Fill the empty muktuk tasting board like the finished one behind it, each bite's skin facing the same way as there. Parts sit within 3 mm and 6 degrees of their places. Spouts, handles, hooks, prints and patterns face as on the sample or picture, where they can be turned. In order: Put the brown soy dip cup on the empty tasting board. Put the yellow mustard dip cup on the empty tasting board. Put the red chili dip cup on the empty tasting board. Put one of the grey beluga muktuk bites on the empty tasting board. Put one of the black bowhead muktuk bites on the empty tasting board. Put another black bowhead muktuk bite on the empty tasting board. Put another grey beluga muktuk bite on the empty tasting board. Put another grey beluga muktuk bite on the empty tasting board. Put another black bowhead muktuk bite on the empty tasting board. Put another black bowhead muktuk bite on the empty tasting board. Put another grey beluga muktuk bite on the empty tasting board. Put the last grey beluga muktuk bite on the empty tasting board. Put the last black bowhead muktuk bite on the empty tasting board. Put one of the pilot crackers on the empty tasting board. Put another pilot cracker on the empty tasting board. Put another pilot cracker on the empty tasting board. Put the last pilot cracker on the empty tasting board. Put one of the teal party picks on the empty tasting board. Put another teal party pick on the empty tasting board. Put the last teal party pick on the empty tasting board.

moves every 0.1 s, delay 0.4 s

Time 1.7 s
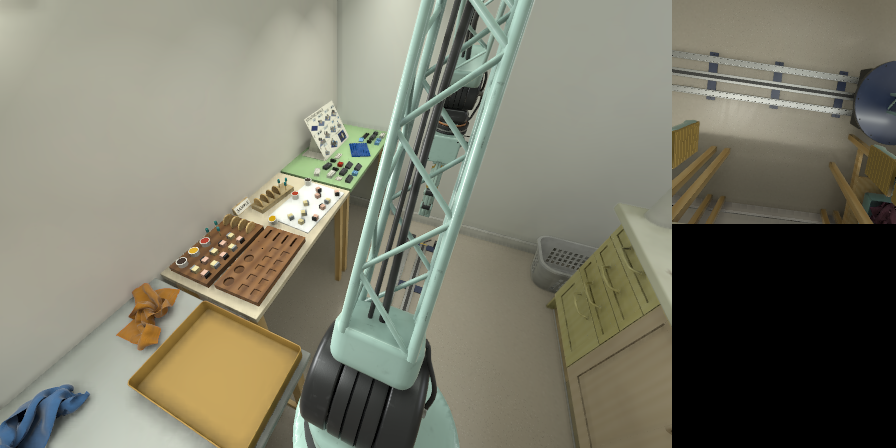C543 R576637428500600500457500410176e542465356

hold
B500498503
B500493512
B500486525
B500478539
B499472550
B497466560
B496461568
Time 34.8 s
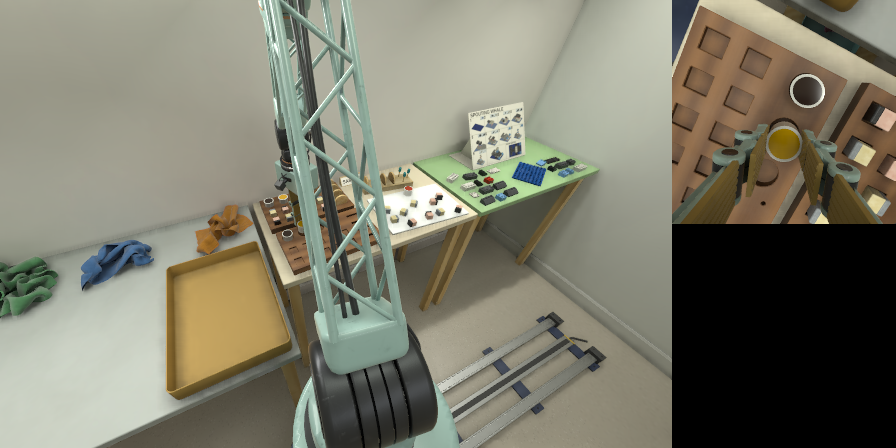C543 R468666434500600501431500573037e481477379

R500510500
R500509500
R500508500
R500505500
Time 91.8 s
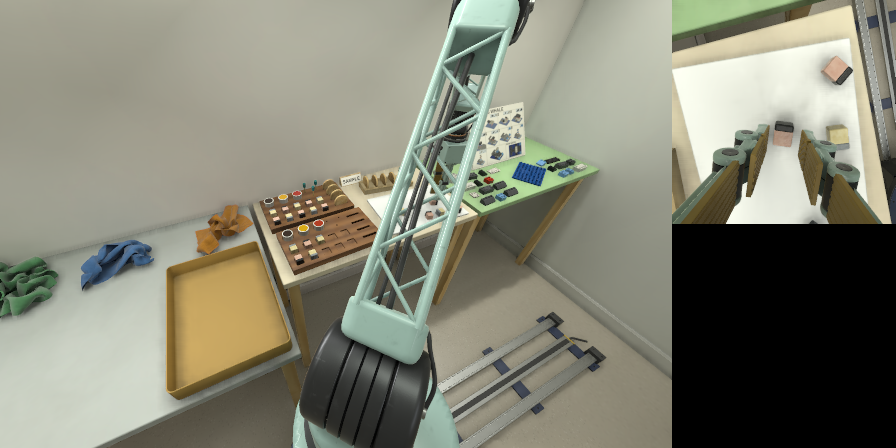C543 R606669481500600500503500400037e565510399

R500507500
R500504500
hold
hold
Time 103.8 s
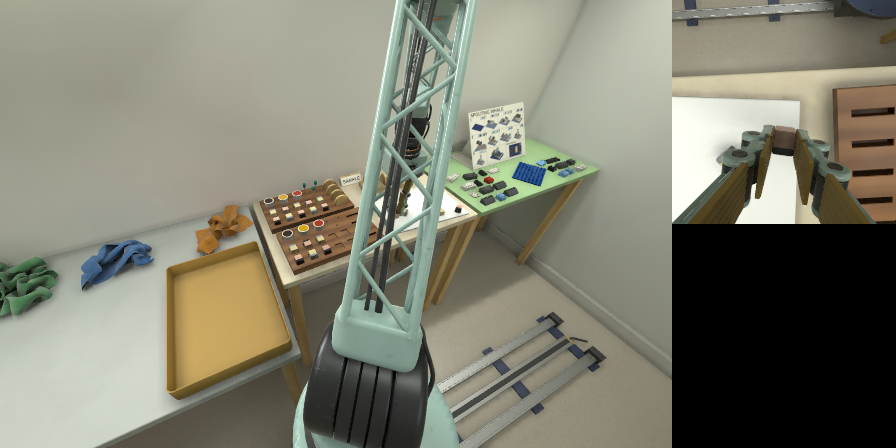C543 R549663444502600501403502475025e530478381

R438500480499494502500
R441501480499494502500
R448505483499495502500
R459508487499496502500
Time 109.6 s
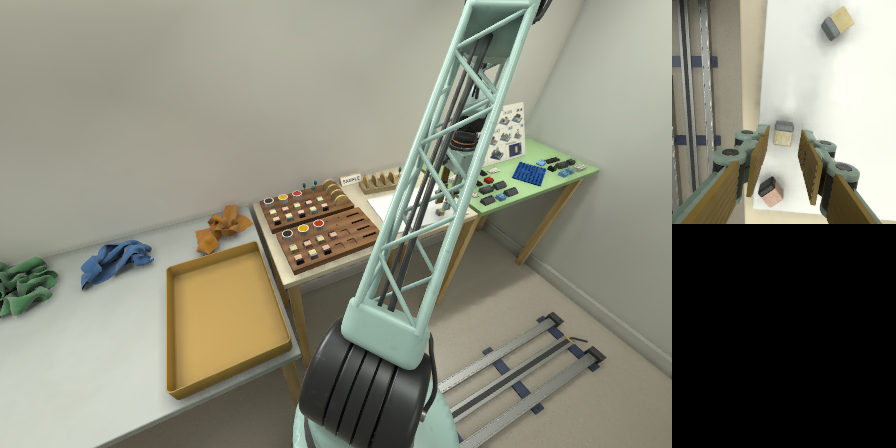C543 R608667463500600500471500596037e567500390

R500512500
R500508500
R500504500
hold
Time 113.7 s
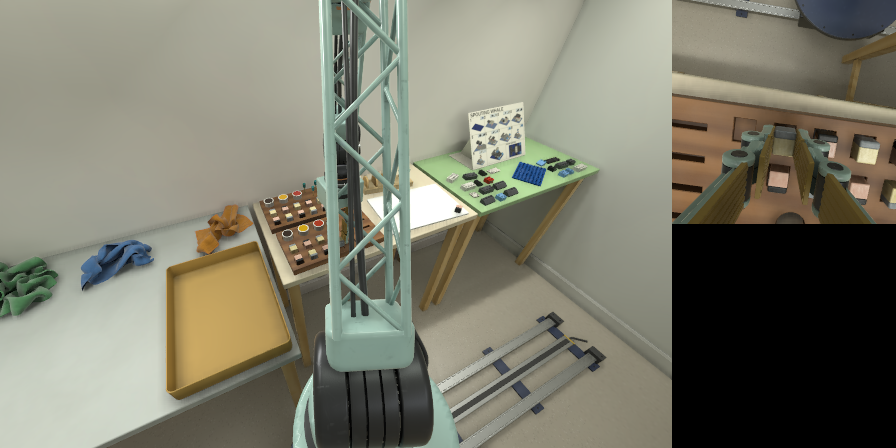C543 R502668414501600501410501457025e503472375

R500506500
R499509501
R500508501
R500507500
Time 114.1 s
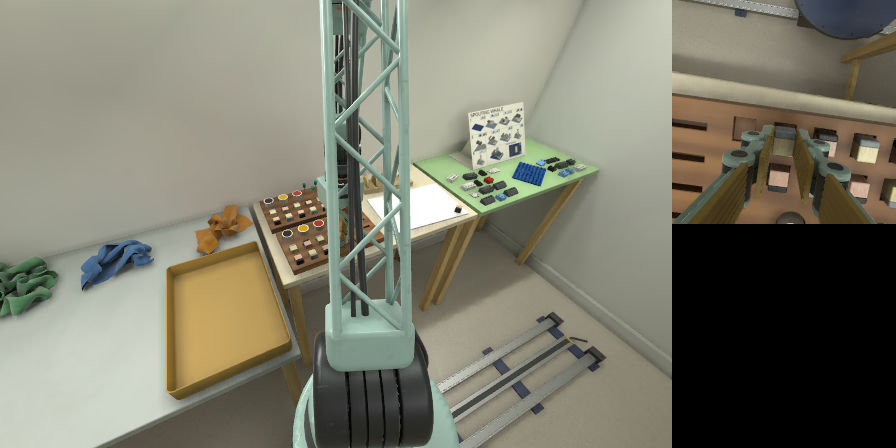C543 R502668415500600501410501457025e503472376

R500505499
R500504500
R500502500500500500508
hold
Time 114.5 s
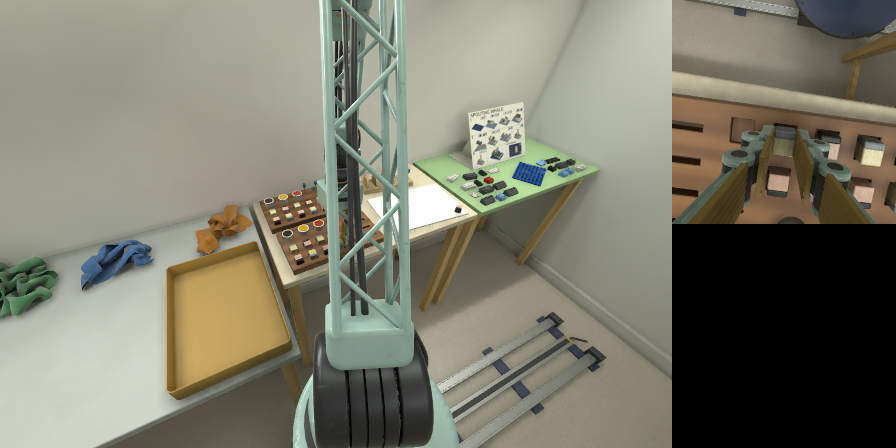C543 R502672415500600500410500457025e503474379

hold
hold
hold
hold
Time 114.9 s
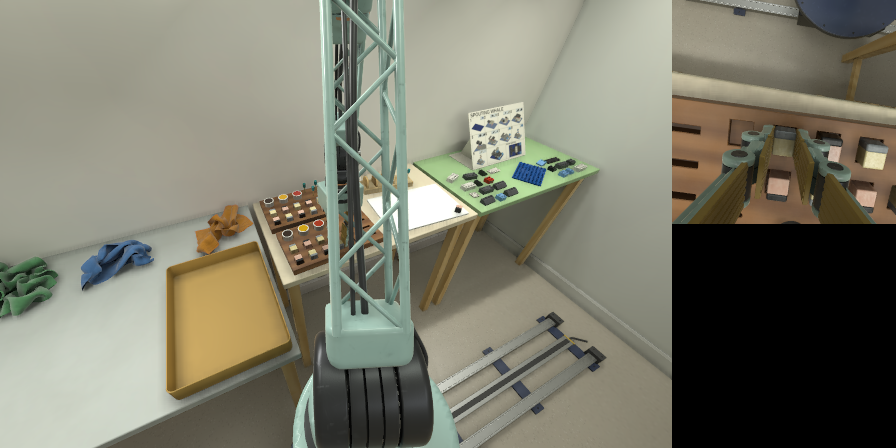C543 R502672415500600500410500457025e503475379

R500496500
R500490500
R501480500
R504474502500501500508
R512477509500505500500
R522486517499509500500
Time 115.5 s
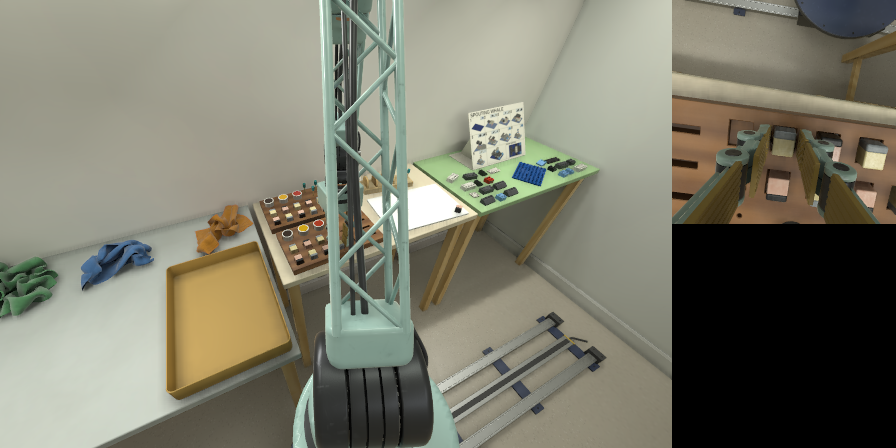C543 R502672415500600500410500457033e503474378

R535495527499514500500
R545499534500518500500
R551500538500521500500
R553501540500522499500
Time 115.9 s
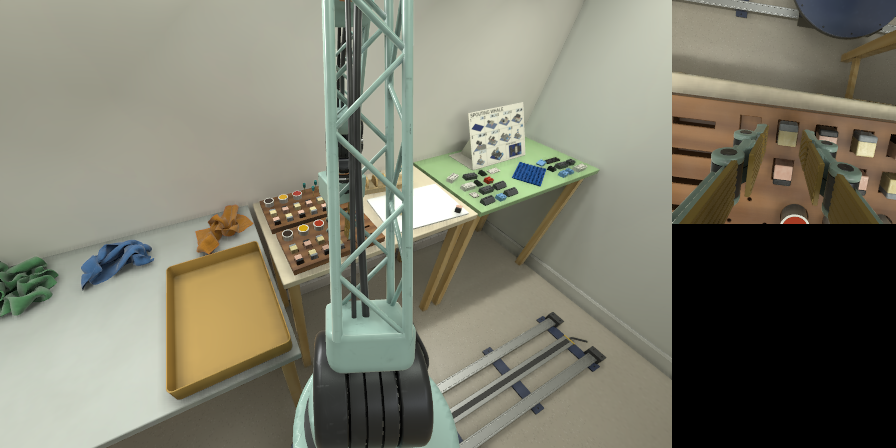C543 R505662417500600501408501461041e506469371

R553501540501522499500
R553501540501522498500
R554500539501522498500
R553500540501521498500
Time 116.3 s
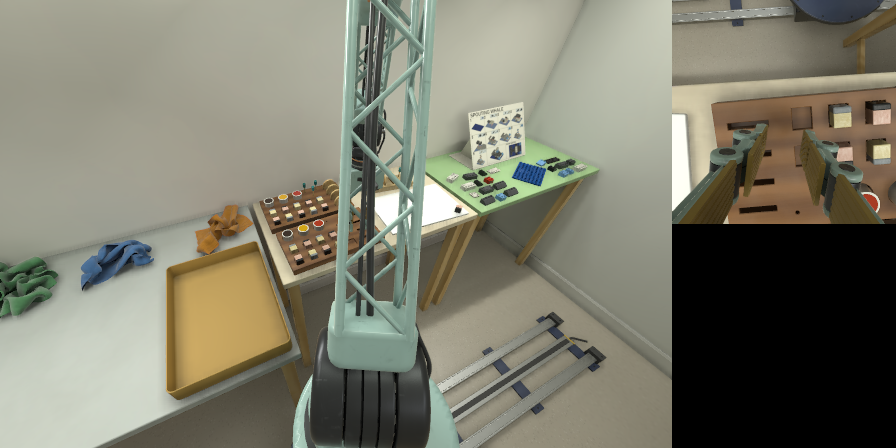C543 R523662430499600499401499486041e519474377

R554501540501521498500
R552502539501521498500
R544507533502519498500
R535513526502515497500
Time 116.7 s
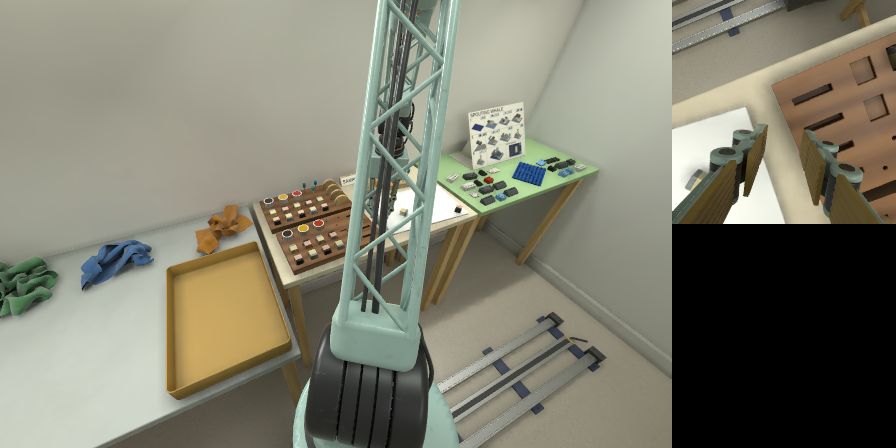C543 R542661444498600499401498513041e529479381

R523515517502509497500
R512514510502504498500
R504508503502502498500
hold
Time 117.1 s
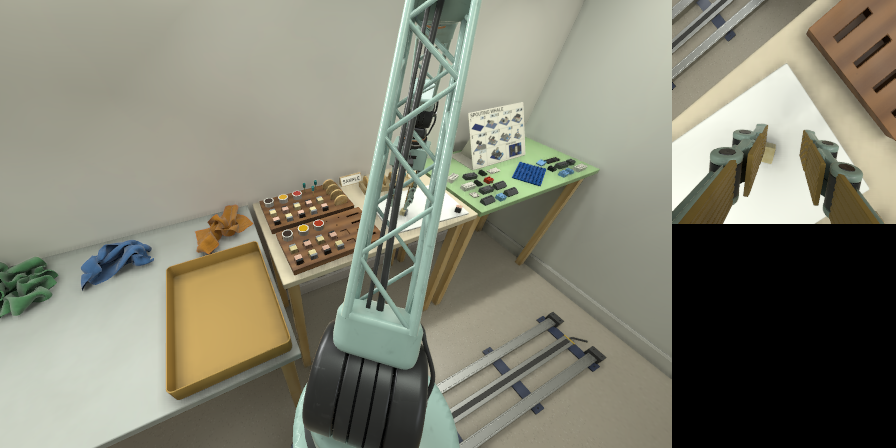C543 R563662459498600498409499541041e541487388

hold
hold
R499504501
R500508500
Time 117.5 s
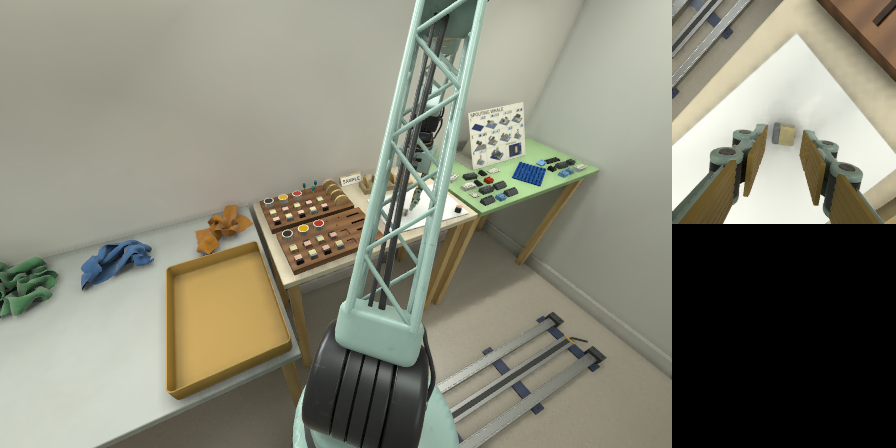C543 R570668464499600499413500550041e545493392

R500513500
R500515500
R500514500
R500512500
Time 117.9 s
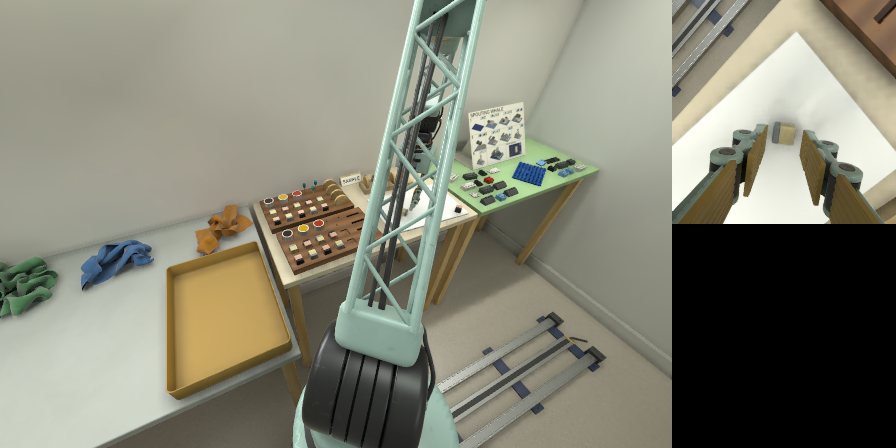C543 R570668464500600500413500550041e545493393

R500507500
R500504500
hold
hold
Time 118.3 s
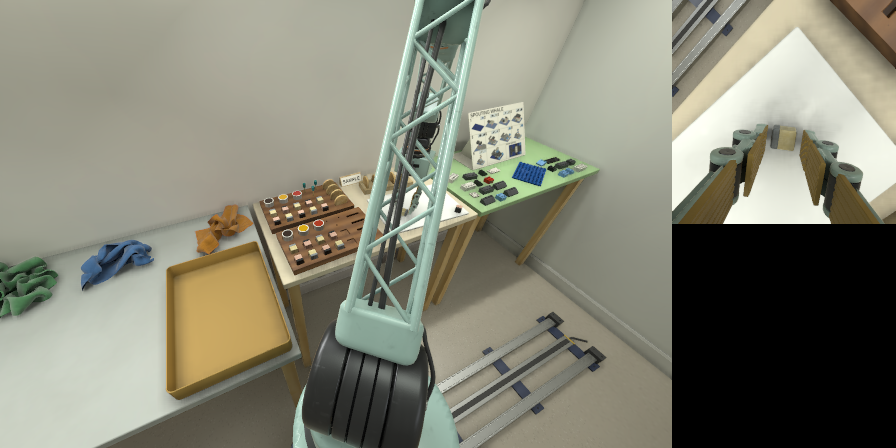C543 R570674464500600500413500550041e546497396

R500500500500500500487
hold
hold
hold
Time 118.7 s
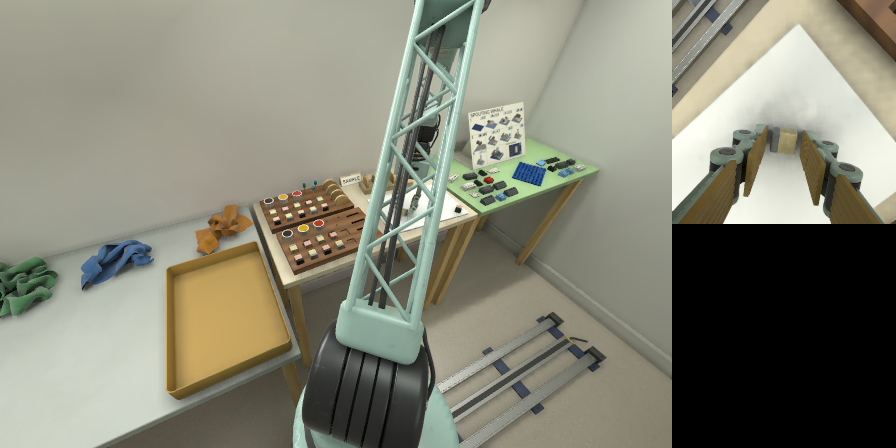C543 R570675464500600500413500550041e546497396

hold
hold
hold
hold
R499495500
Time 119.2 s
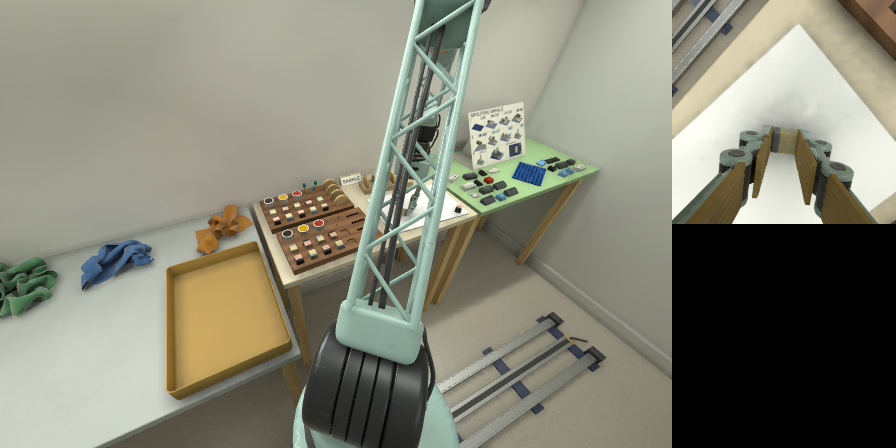C543 R570676464500600500413500550028e546497396

R499489500500499500500
R495478498500495500500
R491472495500489500500
R482476491500479500500
R475486487500471500500
R469496484499465500500
R467499483499462500500
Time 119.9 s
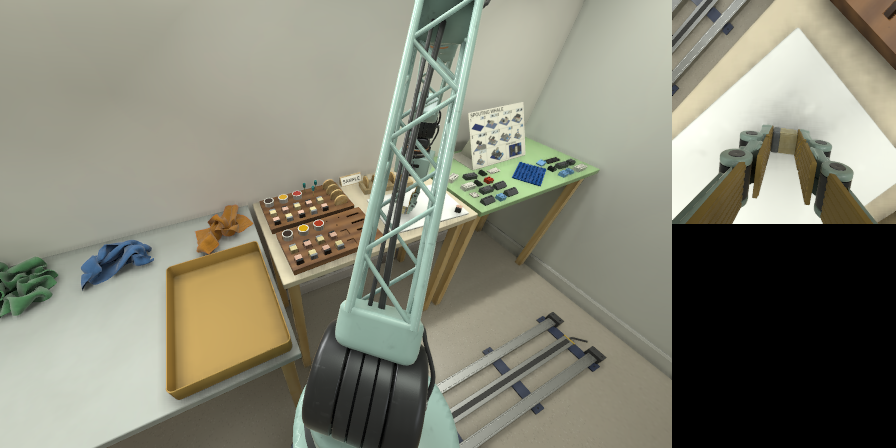C543 R569670463500600500411500546028e544492392

R466501483499461500500
R466500482499461500500
R466499482499461501500
R466500483499461501500
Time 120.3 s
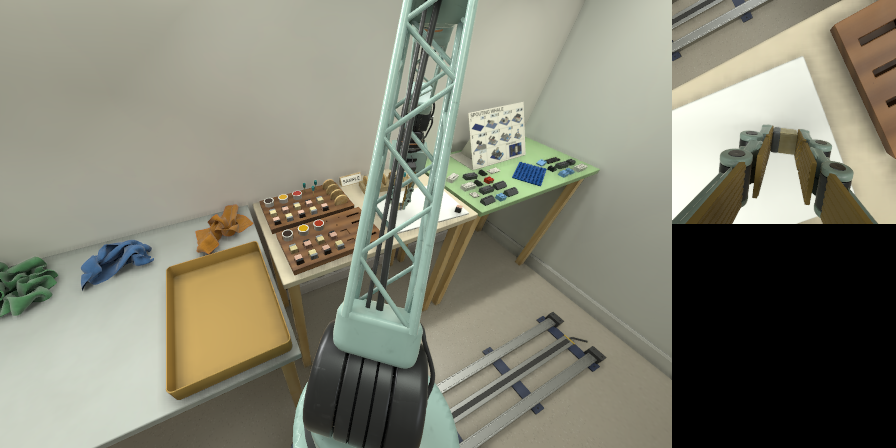C543 R558664458501600501400501505028e536486388

R467501483499460501500
R467500482499461501500
R466500481498461501500
R466500482499461501500
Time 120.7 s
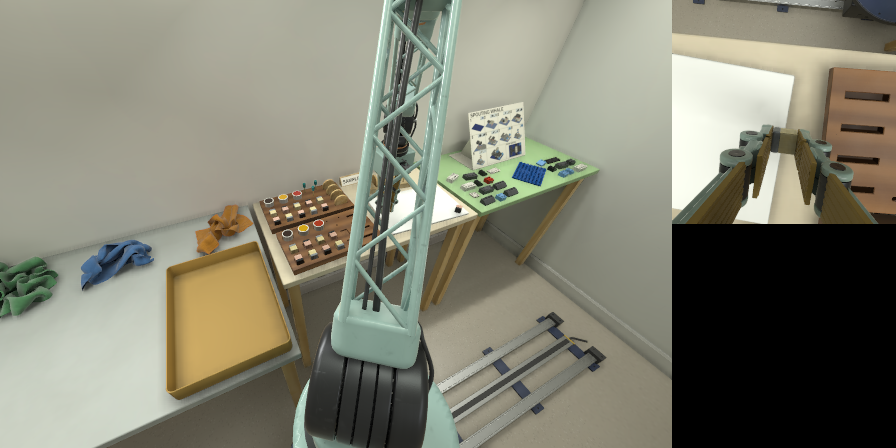C543 R544664451501600501413502450028e528482385

R466500483499461501500
R466500482499461501500
R466500483499461501500
R468500482499462501500
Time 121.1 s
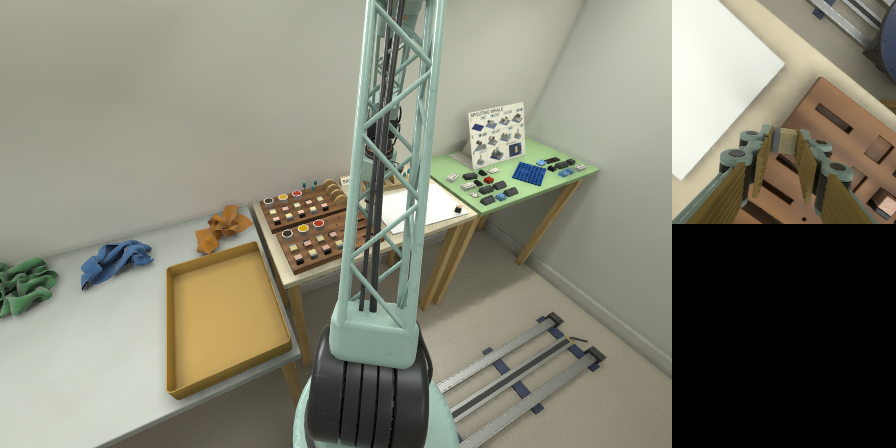C543 R530665444501600501453501411028e520478383

R472501485499466501500
R477504488499473501500
R485508493499483501500
R492510496499491501500
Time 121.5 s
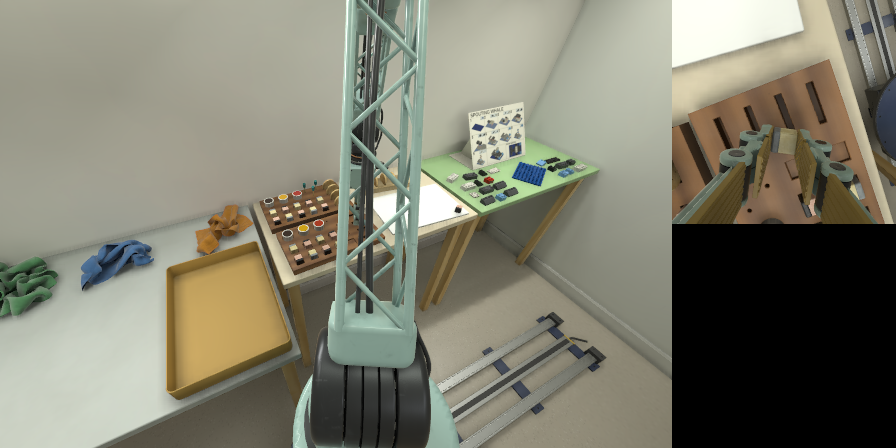C543 R518665438501600501501501400028e513476381

R497507499
hold
R500500500500500501500
hold
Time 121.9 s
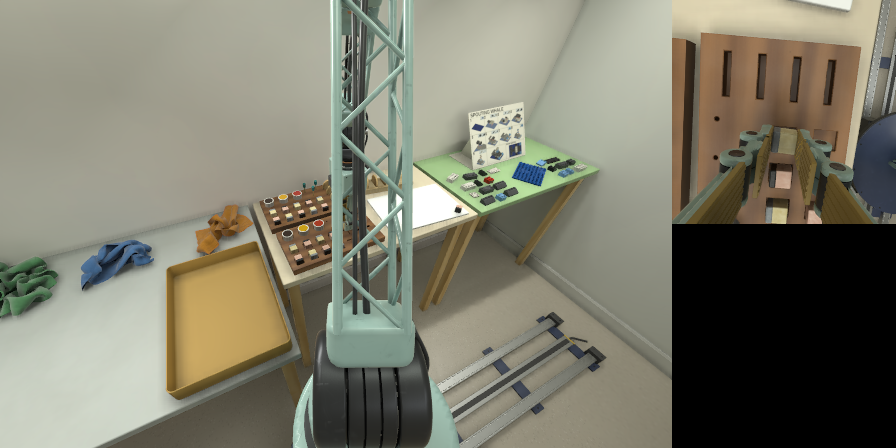C543 R508667433501600501541500409028e507476381

hold
hold
R500503500
R500506500
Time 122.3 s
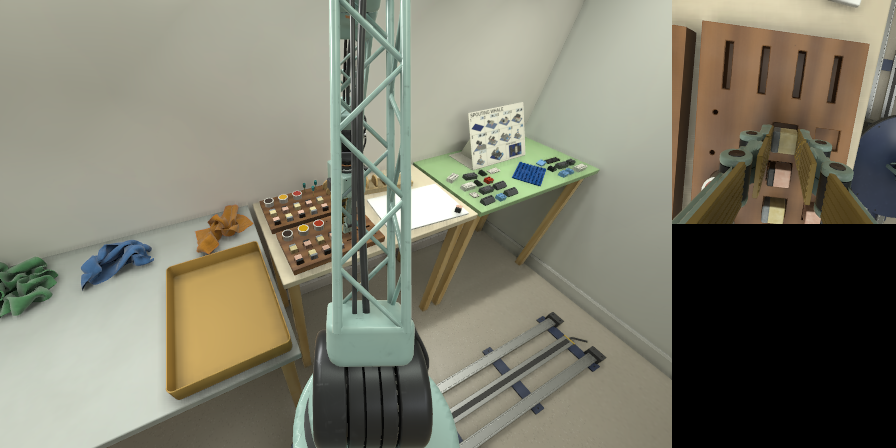C543 R507668433500600500543500410028e507477382

R500509500
R500508499
R500507500
R500505500
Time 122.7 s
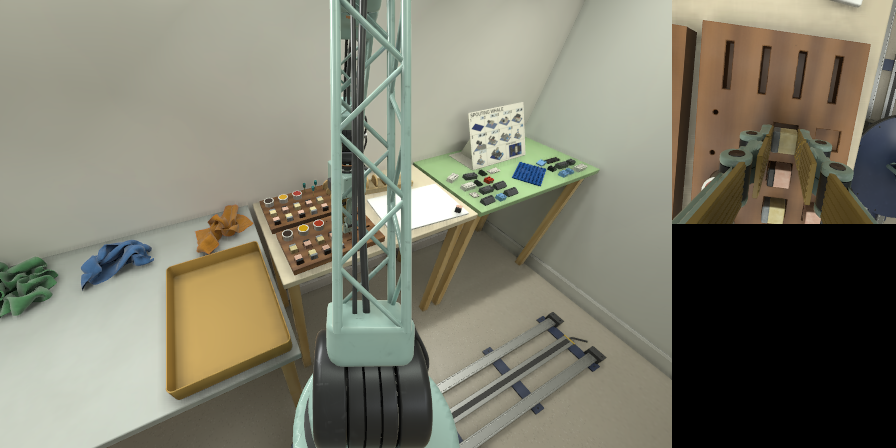C543 R507669433500600500543500410028e507478383

R500503501
R500502500500500500509
hold
hold
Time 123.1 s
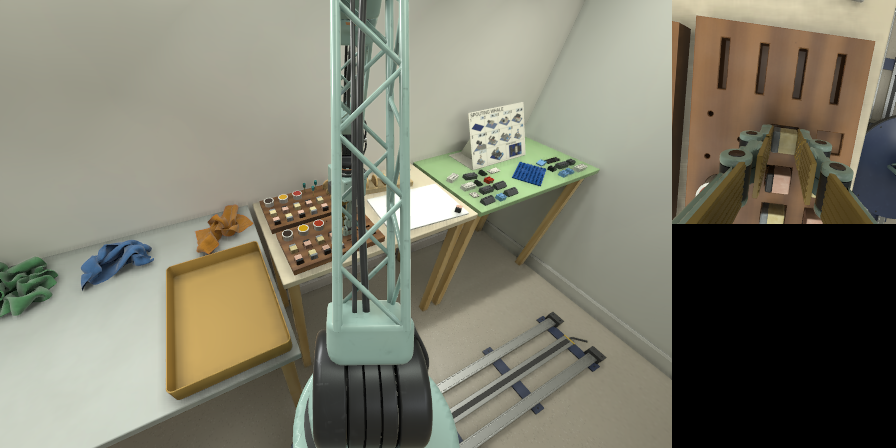C543 R507672433500600500543500409028e507479385

hold
hold
hold
R500496500
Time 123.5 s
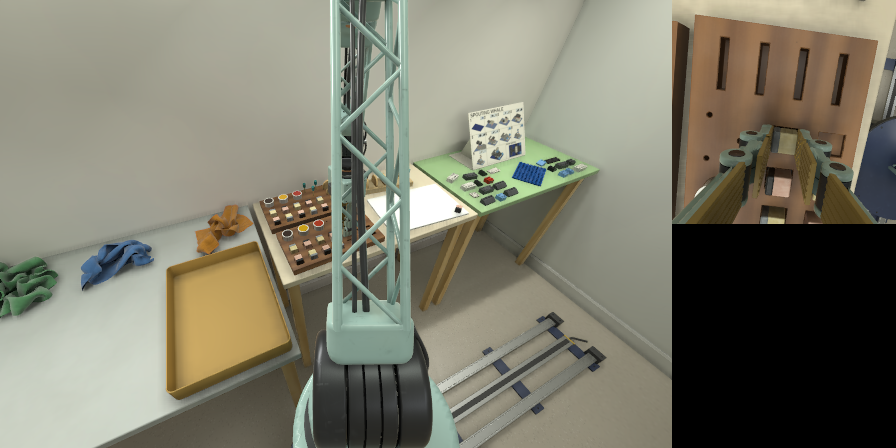C543 R507673433500600500543500409032e507480385

R500489500
R501478500
R503470501500502500500
R511473503500507500500
R522482507500514500500
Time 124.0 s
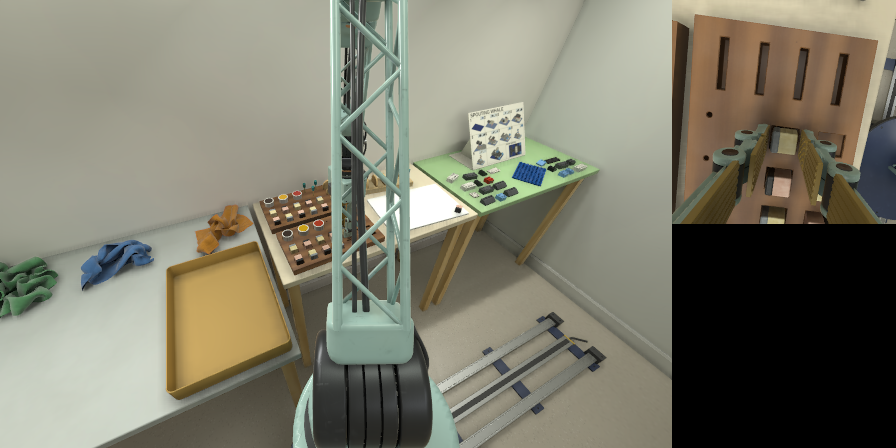C543 R507672433500600500543500409037e507480385

R539493512499523500500
R553498516499531500500
R562501520500536500500
R564501520500538499500
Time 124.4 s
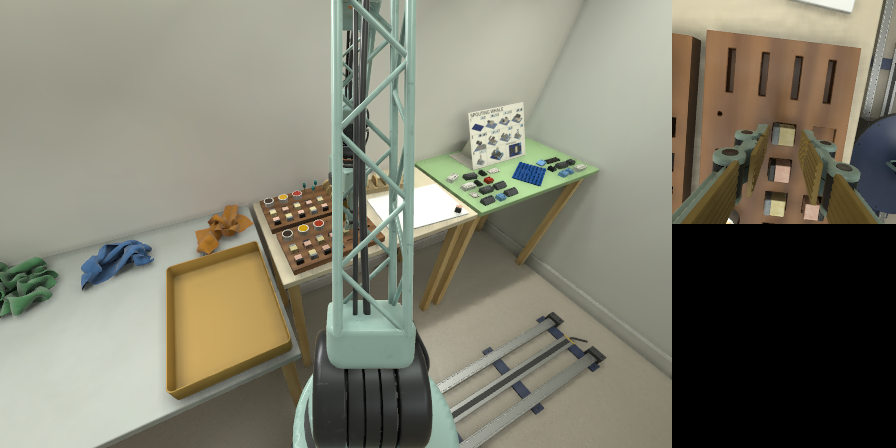C543 R510661434500600501537501407037e510473376

R565500520500539499500
R566500520500539498500
R566501520500539498500
R566501521500539498500
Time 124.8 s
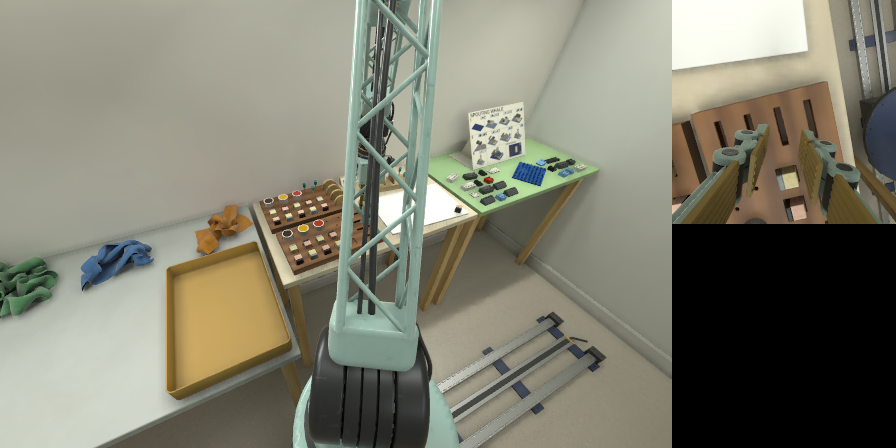C543 R528660439499600500500500400037e520475378

R565501520501539497500
R566501520501539497500
R565501520501539497500
R566501521501539498500
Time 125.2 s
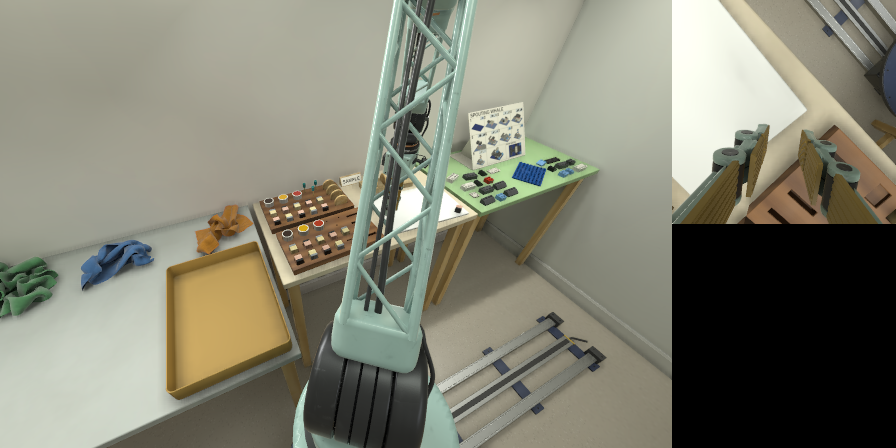C543 R558660448498600499441498419037e541481381

R565500520501539498500
R566501520500539498500
R565501520500539498500
R563503520501537497500
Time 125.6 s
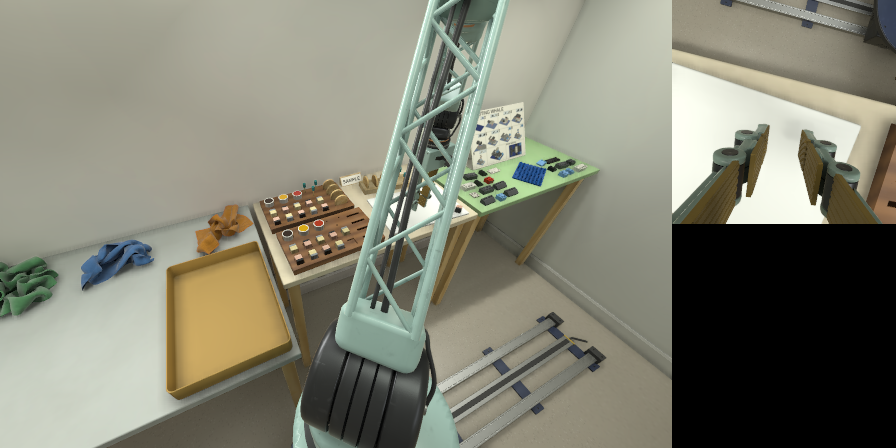C543 R582660454498600499410498456037e552487383

R555510518501533497500
R545517515501527498500
R529519510501517498500
R516515505502508497500
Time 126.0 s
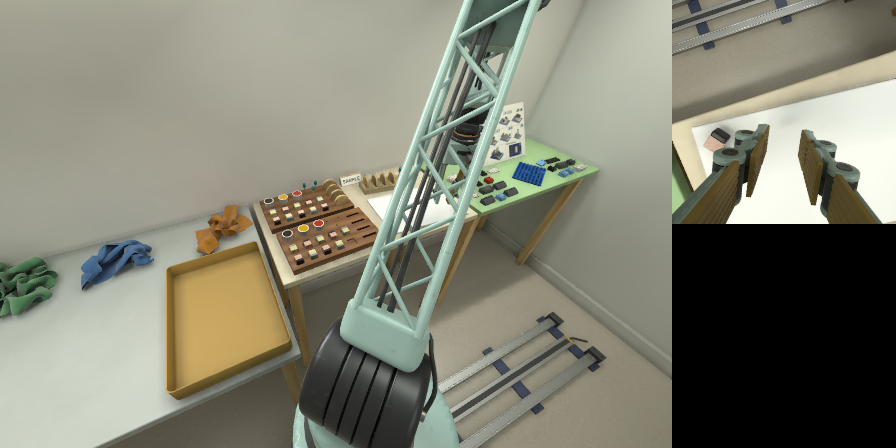C543 R608660462498600499401498510037e567497386

R504508502502503497500
R500504501
R499500500
hold
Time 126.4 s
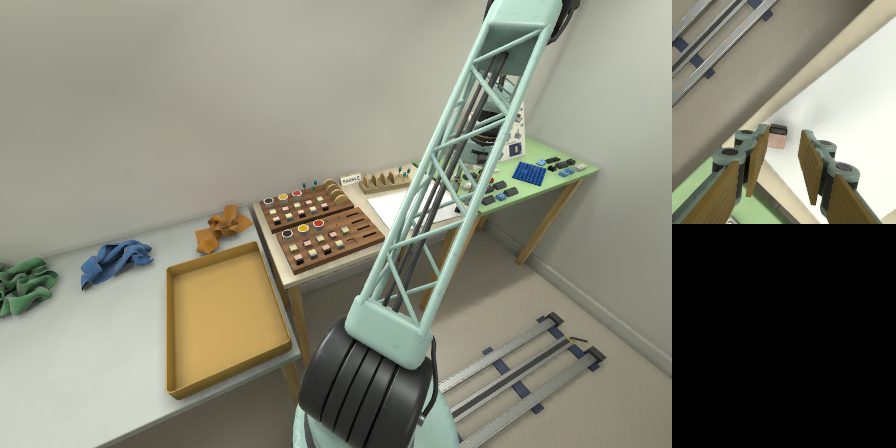C543 R628666468498600499413499549037e579509391

hold
hold
hold
hold
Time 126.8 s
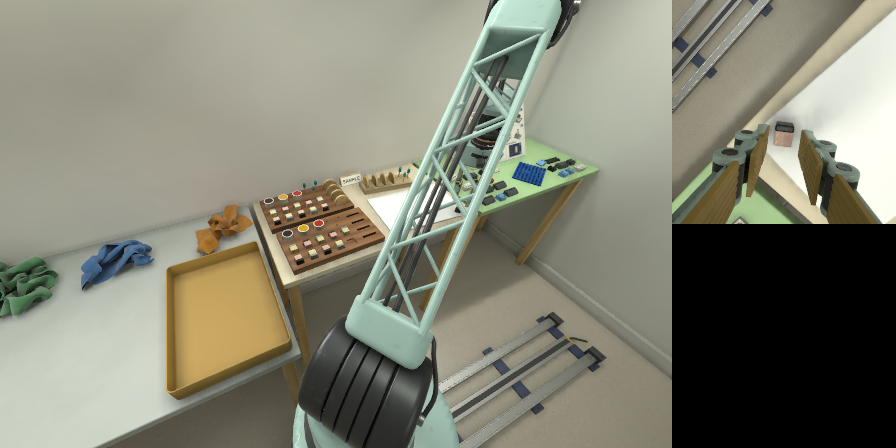C543 R629667468500600500413500550037e578509391

R500500501
hold
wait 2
R500503500
R500508500
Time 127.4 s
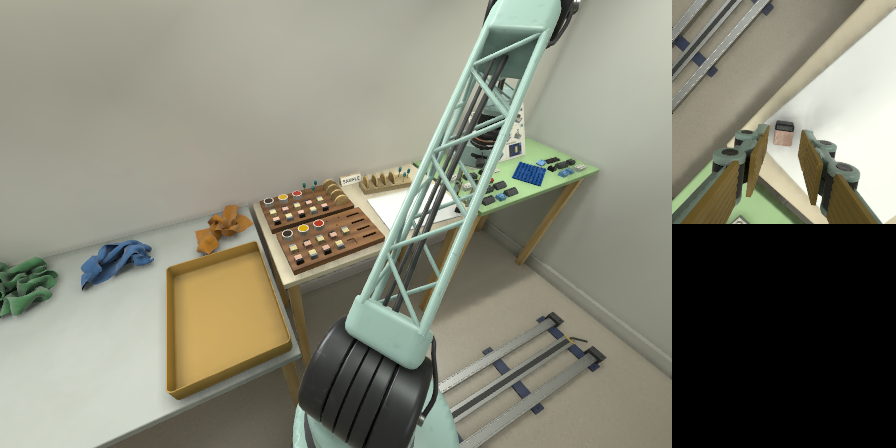C543 R629667468500600500413500550037e578509391

R500513500
R500515500
R499514499
R500512499
R500508500500500500500
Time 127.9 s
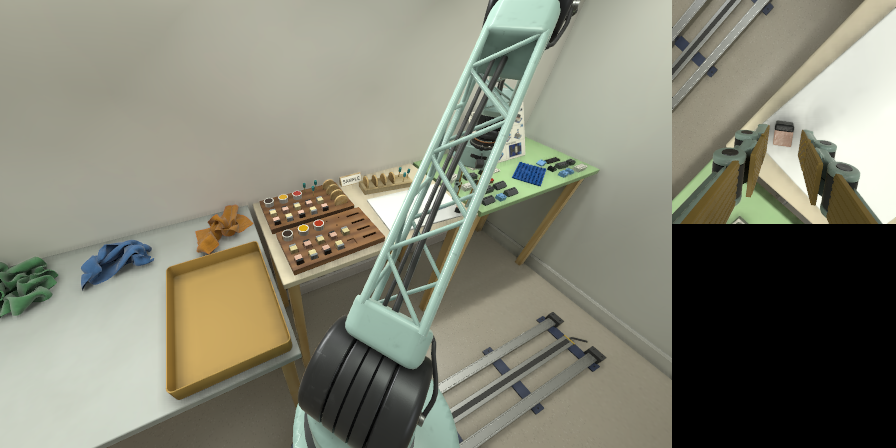C543 R629669468500600500413500550037e579510392

R500504500
hold
R500500500500500500487
hold
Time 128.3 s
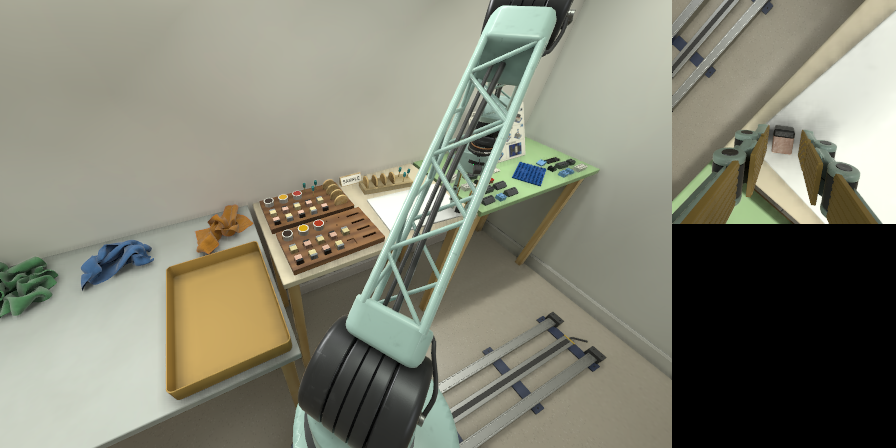C543 R629674468500600500413500550037e580513393

hold
hold
hold
hold
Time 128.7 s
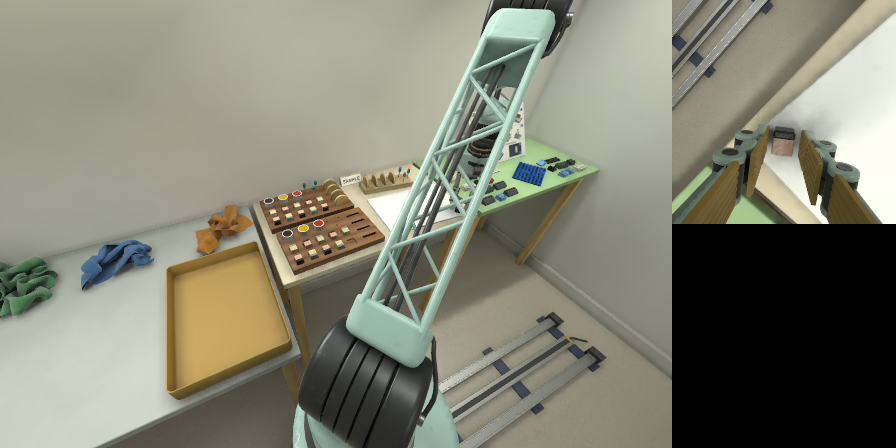C543 R628675468500600500413500550037e580513393

hold
hold
R499495500
R498488500
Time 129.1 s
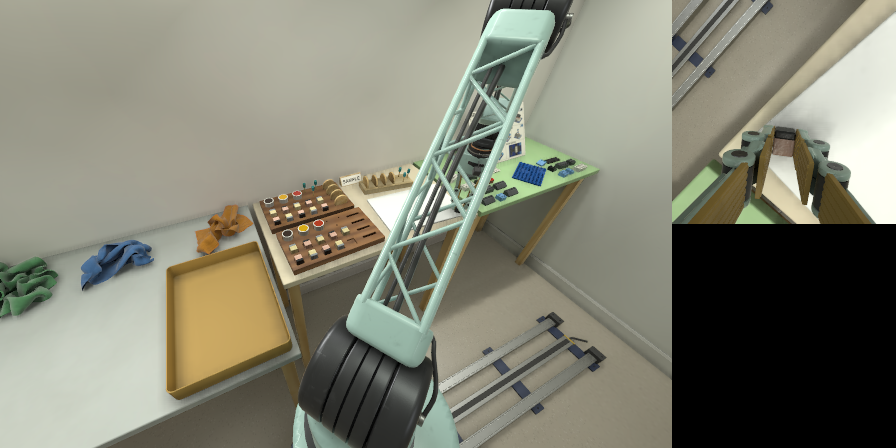C543 R628675468500600500413500550024e580513393

R492477497500498500500
R483470493500496500500
R467472485500492500500
R454480480499489500500
R444491475499486500500
R440497474499485501500
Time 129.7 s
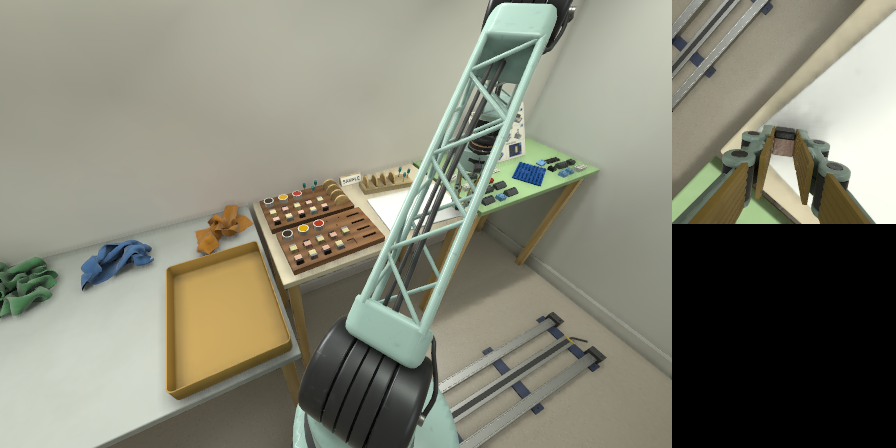C543 R626669467500600500412500548024e576507390

R438500472499485501500
R437500473498485501500
R436500472498485501500
R437500472498485502500
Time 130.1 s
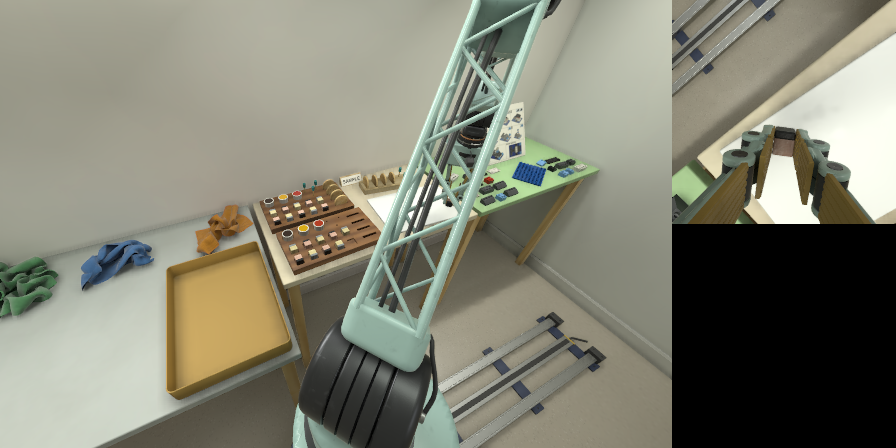C543 R607662459501600501406501533024e563493384

R438501472498485502500
R437501472498485502500
R437500472498485502500
R437500473498485502500
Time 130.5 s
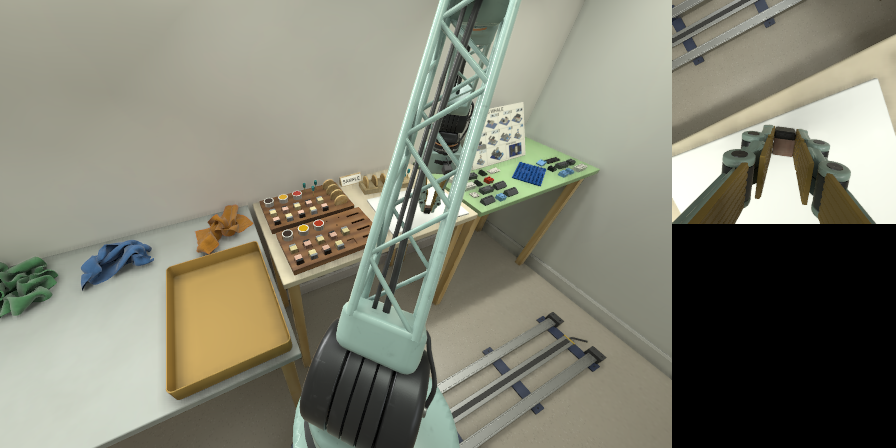C543 R581662449502600501401502512024e549483380

R437500473498485502500
R437501473498485502500
R438500472499485502500
R439502473499485502500
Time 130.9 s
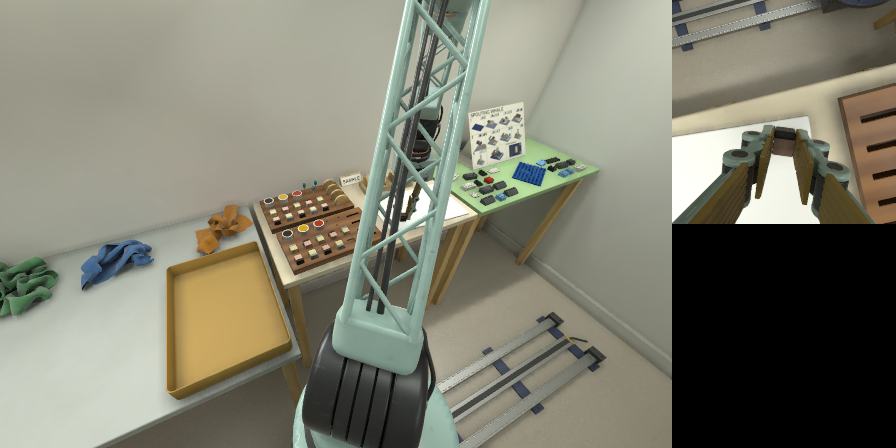C543 R559662439502600501400502494024e538478378

R446505476498487502500
R457510481498489502500
R473514489498493503500
R486513493
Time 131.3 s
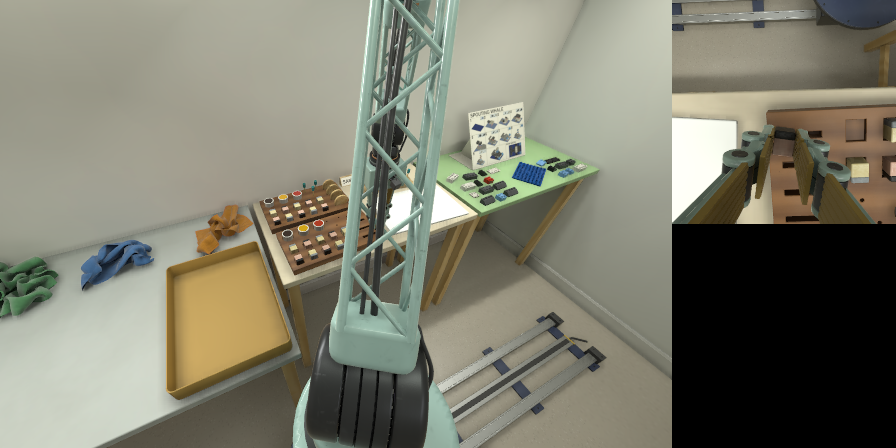C543 R530662427502600501405503470024e518471373

R495509499499499502500
R498504500
hold
hold
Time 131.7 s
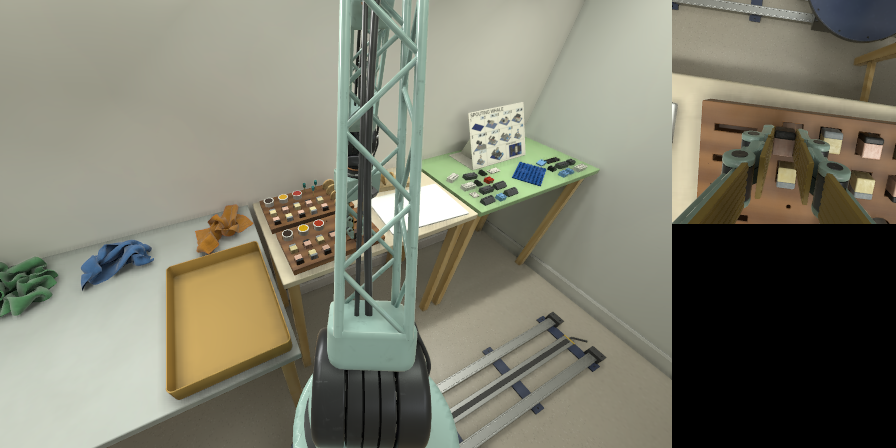C543 R514666420502600500410502457024e511472376

hold
R500503500
R500506500
R500509500
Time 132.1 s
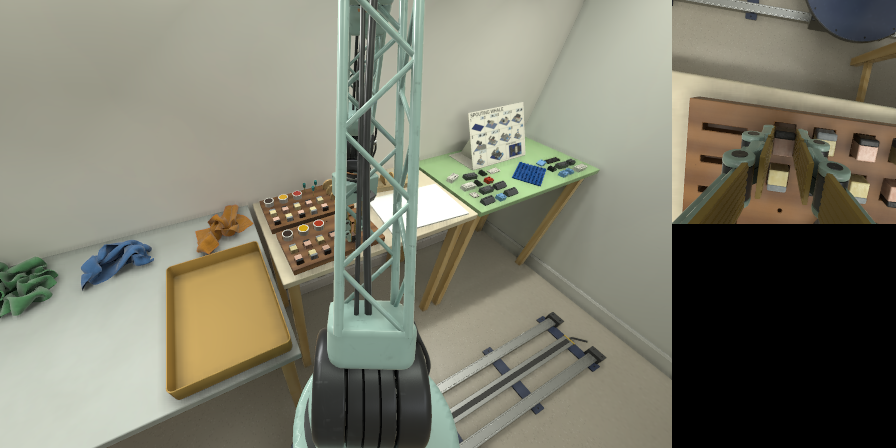C543 R513668420501600500410501457024e511473377

R500508500
R500507500
R500505500
R500504500
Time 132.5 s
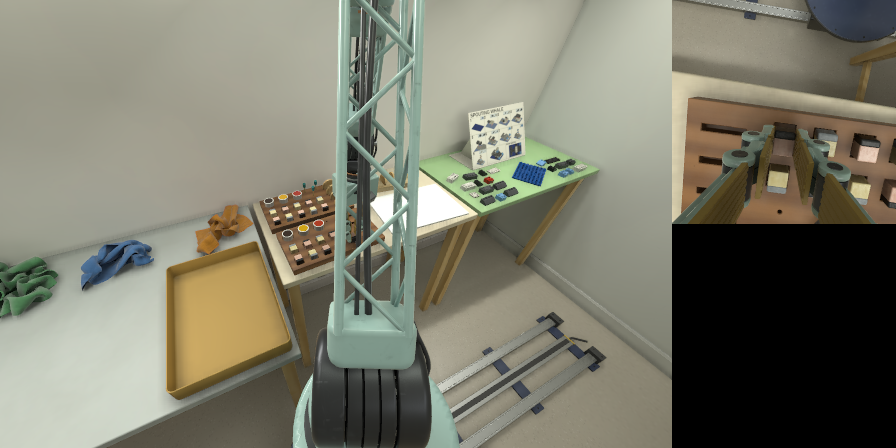C543 R513669420500600500410500457024e511475379

R500502500500500501509
hold
hold
R500501500
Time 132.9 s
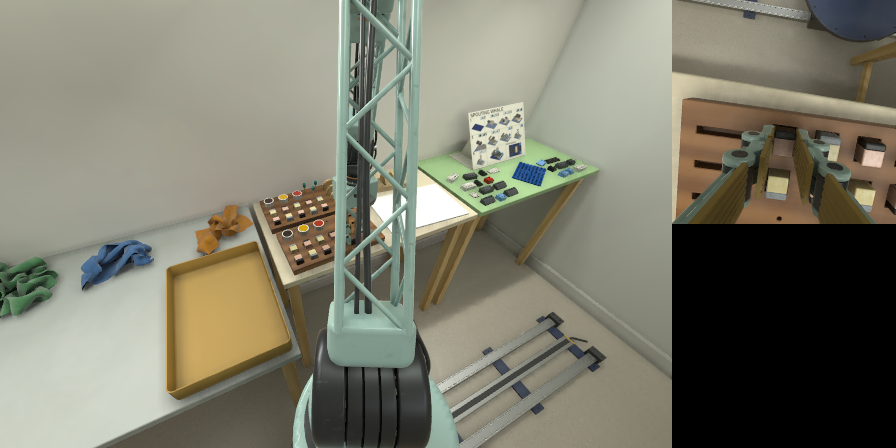C543 R513672420500600500410500457024e511476381

hold
hold
hold
hold
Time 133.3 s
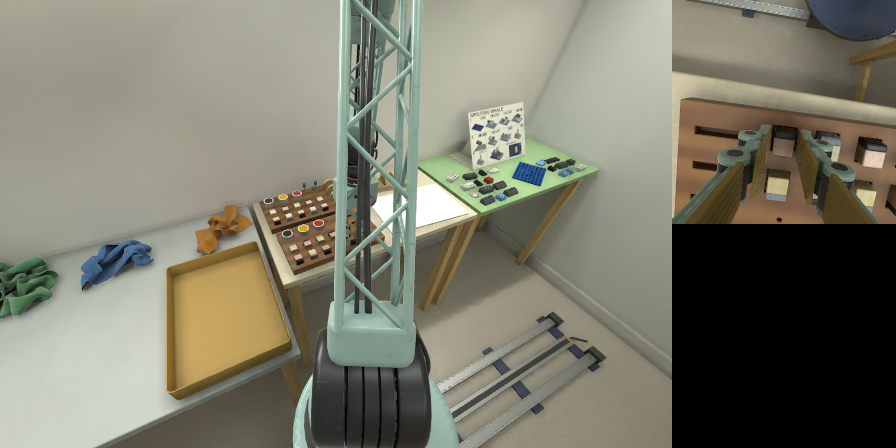C543 R513672420500600500410500457034e512476381

hold
R500496500
R500490500
R501476501500501500500
R502466505500502500539
R507463514500507500500
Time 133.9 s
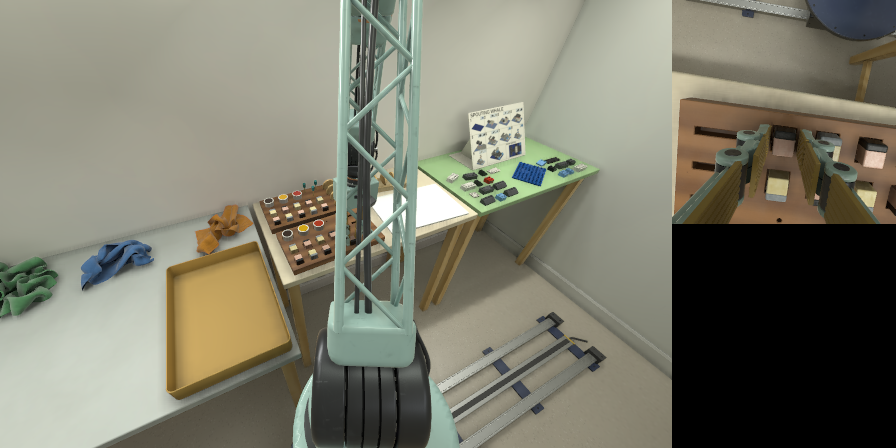C543 R513672420500600500410500457034e512476381

R513469527500513500500
R521481542499520500500
R526491553499525500500
R530500560500529500500
